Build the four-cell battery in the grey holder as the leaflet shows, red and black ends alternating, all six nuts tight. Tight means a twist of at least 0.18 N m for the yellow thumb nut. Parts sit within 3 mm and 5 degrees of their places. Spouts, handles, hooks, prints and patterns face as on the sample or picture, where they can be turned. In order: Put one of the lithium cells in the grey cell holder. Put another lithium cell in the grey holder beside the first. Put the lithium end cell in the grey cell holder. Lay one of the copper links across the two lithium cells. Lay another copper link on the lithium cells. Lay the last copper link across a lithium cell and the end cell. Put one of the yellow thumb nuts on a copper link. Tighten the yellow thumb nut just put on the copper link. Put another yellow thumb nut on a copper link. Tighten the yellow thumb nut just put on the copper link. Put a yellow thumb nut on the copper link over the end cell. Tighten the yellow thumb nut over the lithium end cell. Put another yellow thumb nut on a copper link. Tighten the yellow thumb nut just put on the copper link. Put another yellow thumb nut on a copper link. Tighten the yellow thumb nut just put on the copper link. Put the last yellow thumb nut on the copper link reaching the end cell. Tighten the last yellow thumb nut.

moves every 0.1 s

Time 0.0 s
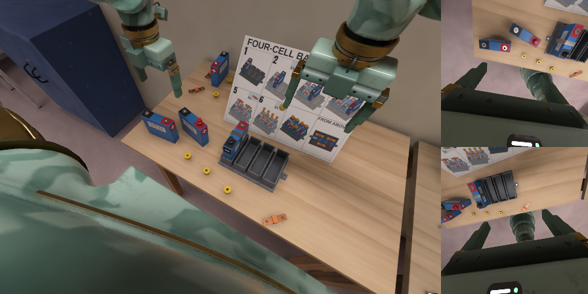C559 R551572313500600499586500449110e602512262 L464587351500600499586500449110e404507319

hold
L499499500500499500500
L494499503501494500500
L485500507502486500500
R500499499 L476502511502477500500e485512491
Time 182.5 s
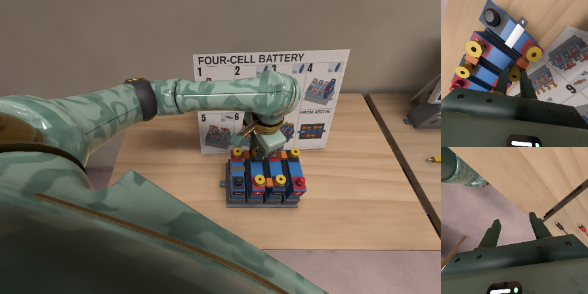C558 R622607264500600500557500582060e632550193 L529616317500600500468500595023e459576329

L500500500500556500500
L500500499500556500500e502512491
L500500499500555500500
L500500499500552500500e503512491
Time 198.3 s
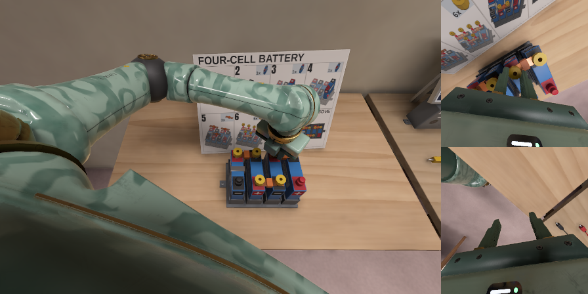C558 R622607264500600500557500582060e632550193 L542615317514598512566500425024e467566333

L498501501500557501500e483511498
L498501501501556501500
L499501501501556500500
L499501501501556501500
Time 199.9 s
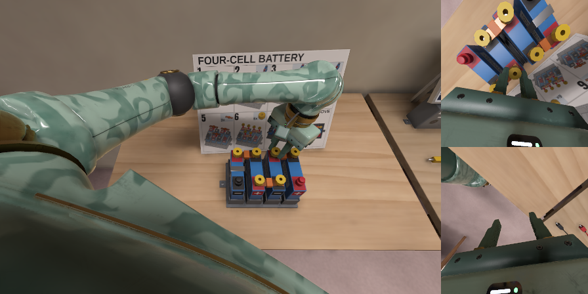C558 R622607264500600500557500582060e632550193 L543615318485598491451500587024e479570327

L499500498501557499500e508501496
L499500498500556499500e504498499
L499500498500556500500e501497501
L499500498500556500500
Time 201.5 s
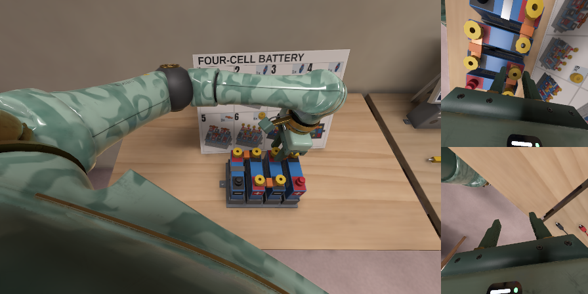C559 R622607264500600500557500582060e632550193 L543616318488599499486500599034e479568329

L499500500501445496500
L499500501502445497500
L499500500502446497500
L499499500503445497500
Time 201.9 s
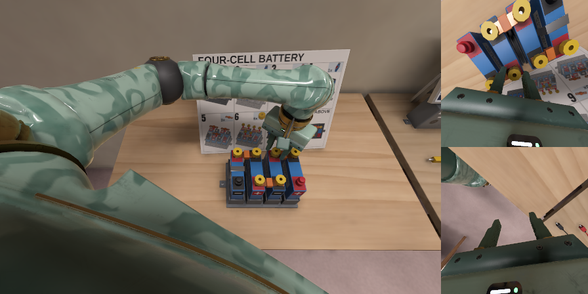C559 R622607264500600500557500582060e632550193 L542616318496600494418500557034e474565332

L499500500503445498500e491496504
L500500499503445499500
L500500499503445500500
L500500500503445500500
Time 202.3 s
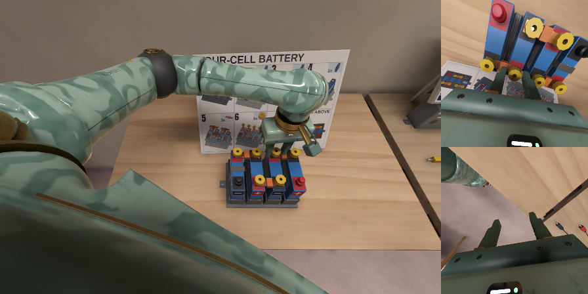C558 R622607264500600500557500582060e632550193 L542616318501600498402501478034e471563334

L499500499503445501500
L499499500502445501500e503492503
L500499500500445500500
L500500499499445499500
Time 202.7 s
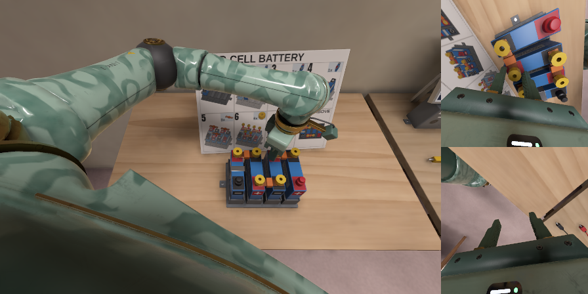C559 R622606264500600500557500582060e632550193 L542616318501600500450501414034e472559335

L500499500500445500500
L500499500500445500500
L500499500500444500500
L499500500499444499500
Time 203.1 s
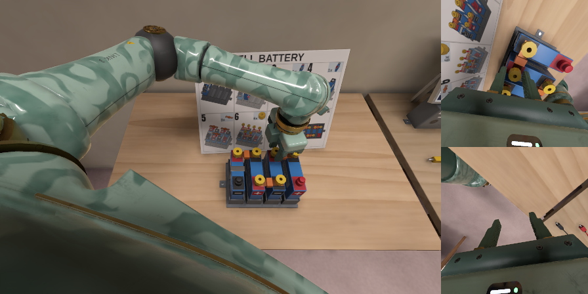C558 R622606264500600500557500582060e632550193 L542616318500600501530501405034e473554336

L500499500499445499500
L500499500499445500500e502493501
L500499499500448500500
L500499499500464500500
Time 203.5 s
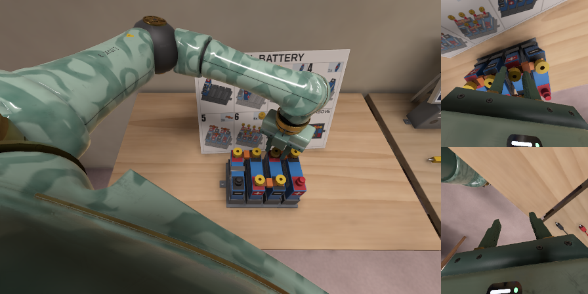C558 R622607264500600500557500582060e632550193 L542616318500600501588500452034e473550337

L500499500500482499466
L499500500
L499500500500501500500
hold
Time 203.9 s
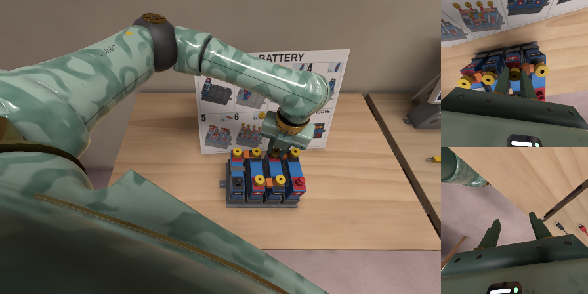C558 R622607264500600500557500582060e632550193 L542616317500600500591500460023e473549337

hold
L499500500500523500500
L499500500500546500500
L499500500501555500500
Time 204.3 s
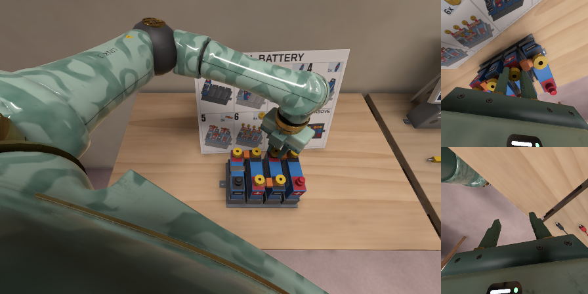C558 R622607264500600500557500582060e632550193 L542616317501600500566499425023e473551337

L499500500501555501500e499512497
L499500500501555501500
L499500500501556500500
L499500500501556501500
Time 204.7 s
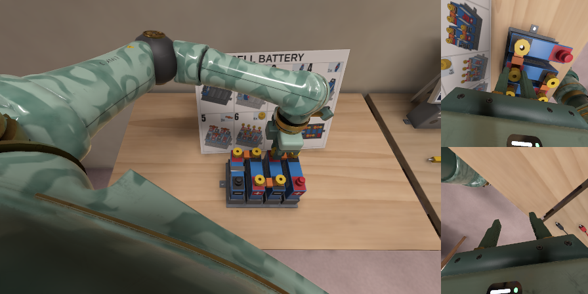C558 R622607264500600500557500582060e632550193 L542616317501600500489500401023e472556336

L499500500501557501500
L499500500501557500500
L499500501501556500500
L499500501501556500500e499512496
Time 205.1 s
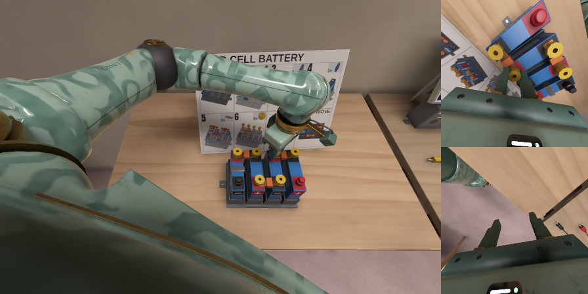C558 R622607264500600500557500582060e632550193 L542616317500600499418500442023e472559335

L499500501502556500500
L499500501502556500500
L499500501501556500500
L499500501501556499500
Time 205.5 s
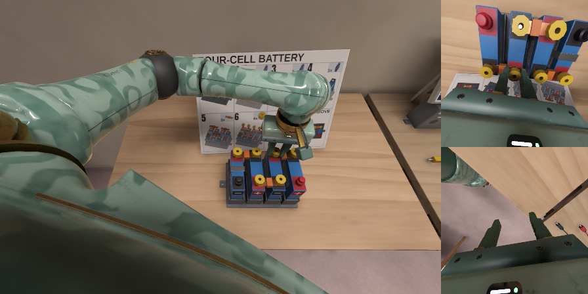C558 R622607264500600500557500582060e632550193 L542616317500600499402500522023e472563333

L499500501501556499500e498512495
L499500501501556499500
L499500500501556499500
L500500500501556499500
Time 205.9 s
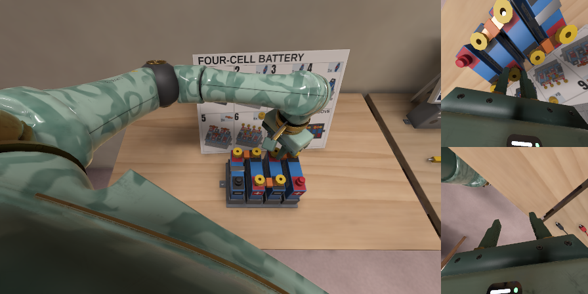C558 R622607264500600500557500582060e632550193 L542616317500600500451500587023e471567331

L500500500500556499500e499512494
L500500500500556499500
L500500500500556499500
L500500499500556500500
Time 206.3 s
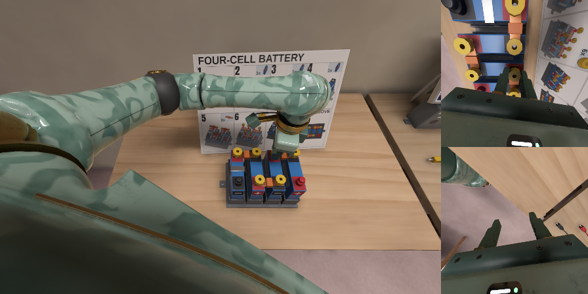C558 R622607264500600500557500582060e632550193 L542616318500600501532499595023e471571329

L499500499500553500500e500512493
L499500499499533500500
hold
L499500499500502500500
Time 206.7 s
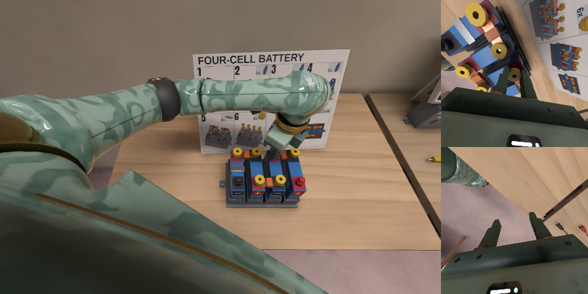C558 R622607264500600500557500582060e632550193 L542616318500600501566499575023e472574327

hold
hold
L499500499500499500511
L499500499499494500500
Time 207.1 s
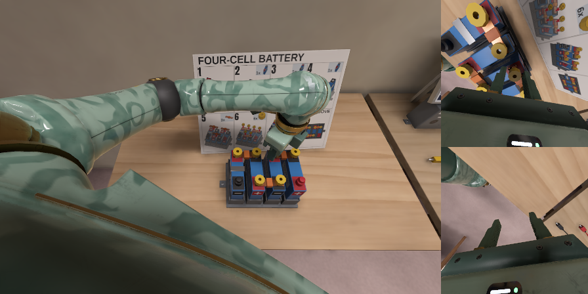C558 R622607264500600500557500582060e632550193 L542616318500600501566499575034e472574327

L500500499500475500500
L500499500500456500500
L500499500500446499500
L500500500500445499500
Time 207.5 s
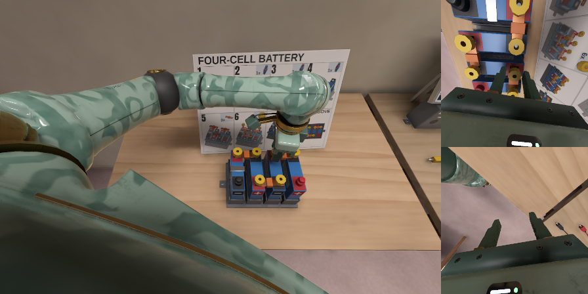C559 R622607264500600500557500582060e632550193 L542616318501600501507499600034e471571329

L500500500500445500500e500493504
L500499500500445500500
L500499499500444500500
L500499500500445499500
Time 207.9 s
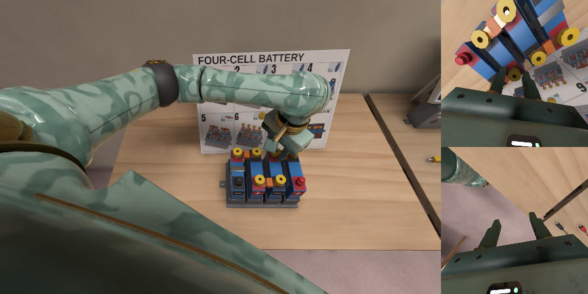C558 R622607264500600500557500582060e632550193 L542616317500600501431500572034e471567331

L499499500500445499500
L499499500500445500500e500493503
L500500500499445500500
L500500500500445500500
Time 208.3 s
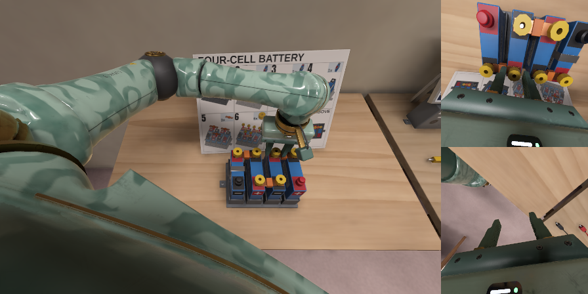C558 R622607264500600500557500582060e632550193 L542616318501600500400501498034e471564333

L500499500500445500500
L500499500500445499500
L500499500500445499500
L500499500500445500500
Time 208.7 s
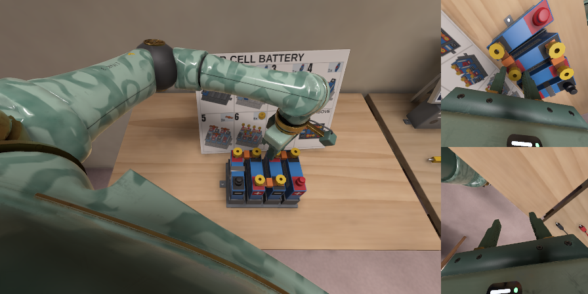C559 R622607264500600500557500582060e632550193 L542616318501600501433501426034e472559335

L500499499499445500500e501493502
L500499499499444499500
L499500500500445500500
L499500500500445500500
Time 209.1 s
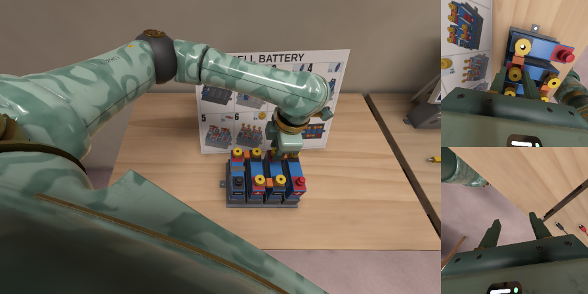C559 R622607264500600500557500582060e632550193 L542616318500600501510501400034e472555336

L500499500499445499500
L500499500499445499500
L500500499499445500500
L500499499500448500500
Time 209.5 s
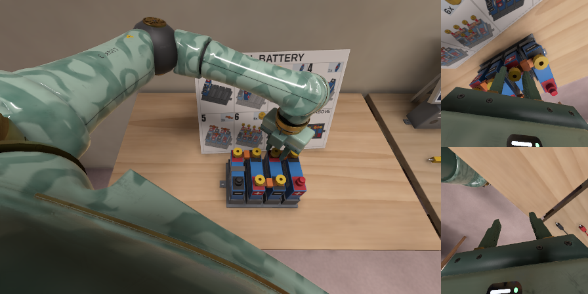C559 R622607264500600500557500582060e632550193 L542616317500600500579500439034e473551337

L500499500500465500500e500496501
L499499500500482500466
hold
L500500500500504500500
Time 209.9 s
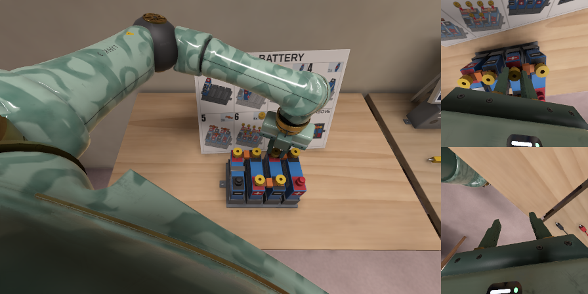C558 R622607264500600500557500582060e632550193 L542616317500600500592500460024e473549337

L500500500500525500500
L500500500500544500500
L499500500500553500500
L499500500500556500500
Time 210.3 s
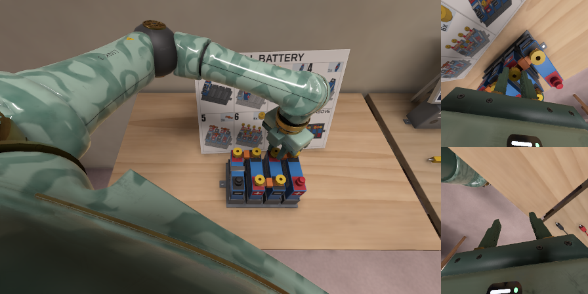C558 R622607264500600500557500582060e632550193 L542616317501600500549500413024e473552337

L499500500501556500500
L499500500501556500500e498512497
L499500500501556501500
L499500500501556500500
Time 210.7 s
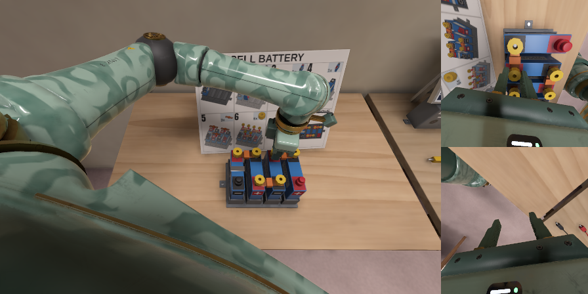C558 R622607264500600500557500582060e632550193 L542616317501600500468500405024e472556336

L499500500501556500500
L499500500501556501500e499511496
L499500500501556500500
L499500501501556500500
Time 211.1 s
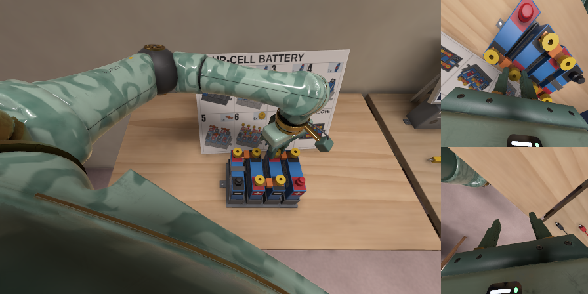C558 R622607264500600500557500582060e632550193 L542616317501600499408500460024e471561334

L499500501501556500500
L499500501501556500500
L499500501501556500500e499511496
L499500500501556500500
